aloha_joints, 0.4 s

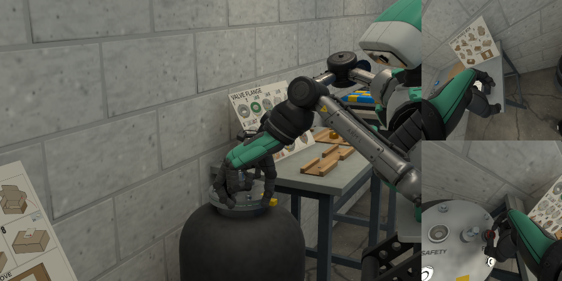R joints 117 50 -125 116 -123 79 -67, 502 -233 45, -1 0 -100, 76 -65 -1, 11, tips 17 29 107, 18 63 108, 7 45 63, -10 43 56, -22 41 51. L joints 136 114 -97 137 81 -90 31, 339 399 231, 0 -1 -100, -99 -17 1, 44, tips 15 -17 125, 24 -76 125, 6 -77 125, -10 -40 66, -22 -39 60. Torso joints 252. Base. Camera 121 1210 567, 32 -91 -26, -95 -33 -3
[2.378, 1.988, -1.691, 2.392, 1.416, -1.578, 0.548, 0.46, 0.015, -0.017, 0.125, 0.024, -0.076, 0.125, 0.006, -0.077, 0.125, -0.010, -0.040, 0.066, -0.022, -0.039, 0.060, 2.034, 0.870, -2.181, 2.024, -2.149, 1.376, -1.163, 0.11, 0.017, 0.029, 0.107, 0.018, 0.063, 0.108, 0.007, 0.045, 0.063, -0.010, 0.043, 0.056, -0.022, 0.041, 0.051, 0.252, 0.000, 0.000, 0.000]

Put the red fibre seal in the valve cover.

[2.378, 1.988, -1.691, 2.392, 1.416, -1.578, 0.548, 0.46, 0.015, -0.017, 0.125, 0.024, -0.076, 0.125, 0.006, -0.077, 0.125, -0.010, -0.040, 0.067, -0.021, -0.040, 0.059, 2.031, 0.867, -2.182, 2.021, -2.152, 1.373, -1.161, 0.00, 0.017, 0.033, 0.105, 0.019, 0.058, 0.106, 0.007, 0.045, 0.063, -0.010, 0.042, 0.056, -0.021, 0.041, 0.051, 0.252, 0.000, 0.000, 0.000]
